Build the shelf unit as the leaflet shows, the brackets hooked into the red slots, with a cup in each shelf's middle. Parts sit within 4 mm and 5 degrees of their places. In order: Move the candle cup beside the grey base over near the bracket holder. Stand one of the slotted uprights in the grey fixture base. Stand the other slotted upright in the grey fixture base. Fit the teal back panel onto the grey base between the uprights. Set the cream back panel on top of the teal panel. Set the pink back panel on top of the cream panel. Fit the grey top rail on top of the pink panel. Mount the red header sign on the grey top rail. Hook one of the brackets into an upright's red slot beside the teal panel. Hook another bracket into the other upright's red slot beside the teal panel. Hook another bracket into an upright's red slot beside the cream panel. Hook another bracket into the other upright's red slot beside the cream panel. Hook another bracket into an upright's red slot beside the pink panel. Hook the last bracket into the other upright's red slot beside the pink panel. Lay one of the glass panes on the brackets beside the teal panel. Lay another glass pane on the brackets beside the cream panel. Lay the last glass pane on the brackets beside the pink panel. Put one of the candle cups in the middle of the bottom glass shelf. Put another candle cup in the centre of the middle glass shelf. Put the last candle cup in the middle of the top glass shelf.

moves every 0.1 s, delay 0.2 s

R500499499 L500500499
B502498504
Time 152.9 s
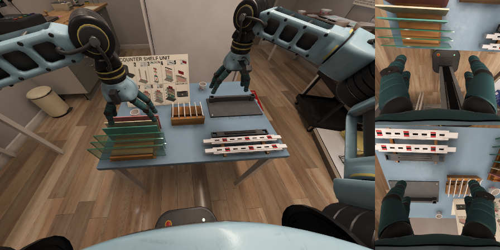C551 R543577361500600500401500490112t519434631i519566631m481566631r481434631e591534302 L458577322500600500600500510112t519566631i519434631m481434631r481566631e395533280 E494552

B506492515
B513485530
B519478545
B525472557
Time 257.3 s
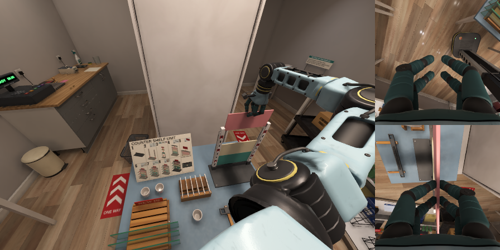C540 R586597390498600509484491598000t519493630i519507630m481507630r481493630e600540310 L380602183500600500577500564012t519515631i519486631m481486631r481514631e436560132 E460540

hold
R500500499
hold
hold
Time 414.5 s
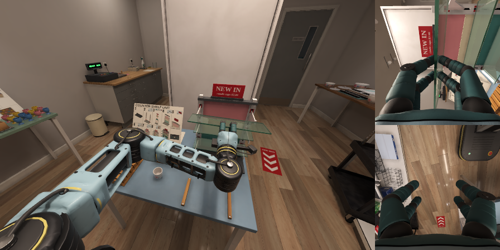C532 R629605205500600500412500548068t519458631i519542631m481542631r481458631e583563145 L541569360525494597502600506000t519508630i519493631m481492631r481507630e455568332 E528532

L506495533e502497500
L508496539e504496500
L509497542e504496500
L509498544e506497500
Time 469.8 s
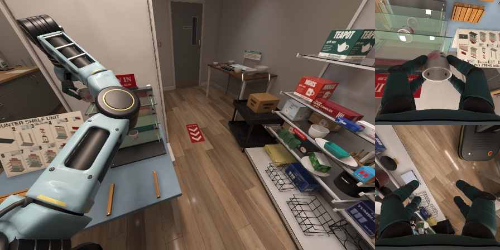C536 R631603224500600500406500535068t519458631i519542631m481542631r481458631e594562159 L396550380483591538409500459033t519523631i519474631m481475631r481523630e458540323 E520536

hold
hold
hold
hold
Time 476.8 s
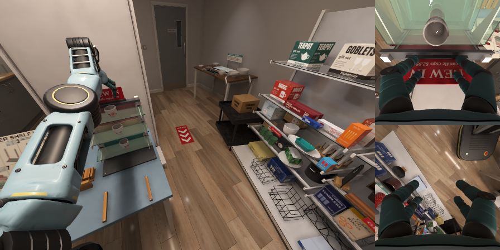C536 R631603224500600500406500535068t519458631i519542631m481542631r481458631e594562158 L397563406484593533409499458066t518541631i519459631m481459631r481541631e434538322 E520536

hold
hold
hold
hold
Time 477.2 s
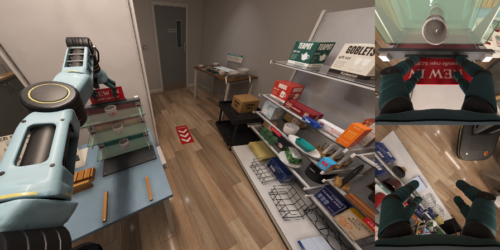C536 R631603224500600500406500535068t519458631i519542631m481542631r481458631e594562158 L397563407485593534409500459066t518541631i519459631m481459631r481541631e427536319 E520536

L501498495e532508511
L503498489e551514517
L509500481
L514501473
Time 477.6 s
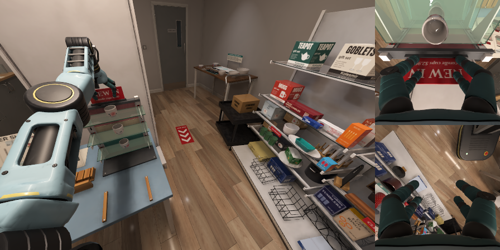C536 R631603224500600500406500535068t519458631i519542631m481542631r481458631e595562158 L397562407485593534409500459066t518541631i519459631m481459631r481541631e429536320 E520536

L516500467
L516499465
L514491467
L512480472
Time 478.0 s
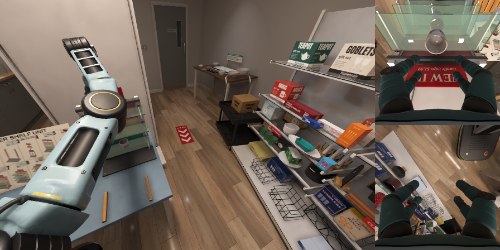C536 R631603223500600500406500535068t519458631i519542631m481542631r481458631e594562157 L401563398485593534409500459066t518541631i519459631m481459631r481541631e449542324 E520536

L510469476
L508461479
L506461483
L505465486
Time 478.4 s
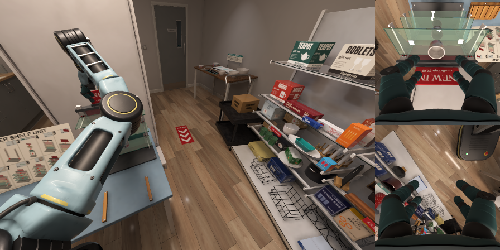C536 R631603224500600500406500535068t519458631i519542631m481542631r481458631e594562158 L405556390485593534409500459066t518541631i519459631m481459631r481541631e459543323 E520536

L503476490
hold
L500495498
hold
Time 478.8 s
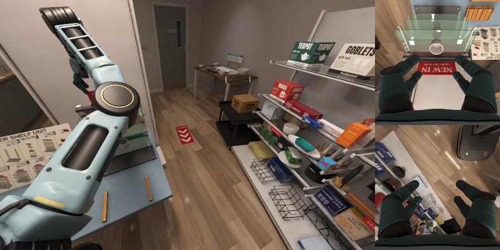C536 R631603224500600500406500535068t519458631i519542631m481542631r481458631e594562158 L407545386484593534409500459066t518541631i519459631m481459631r481541631e460537322 E520536

hold
hold
hold
hold
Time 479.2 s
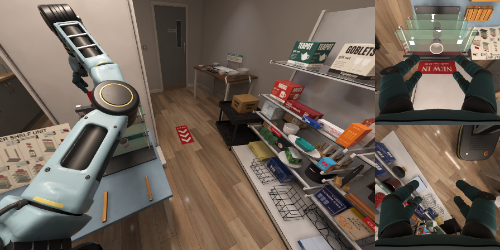C536 R631603224500600500406500535068t519458631i519542631m481542631r481458631e594562158 L407545385485593534409500459066t518541631i519459631m481459631r481541631e459536321 E520536

hold
hold
hold
hold
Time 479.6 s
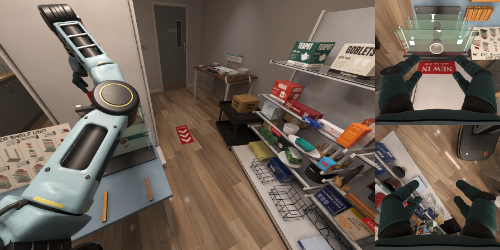C536 R631603224500600500406500535068t519458631i519542631m481542631r481458631e594562158 L407545385485593534409500459066t518541631i519459631m481459631r481541631e459536321 E520536

hold
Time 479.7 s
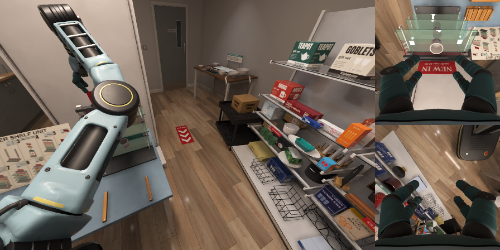C536 R631603224500600500406500535068t519458631i519542631m481542631r481458631e594562158 L407545385485593534409500459066t518541631i519459631m481459631r481541631e459536321 E520536

hold
hold
hold
hold
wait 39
done
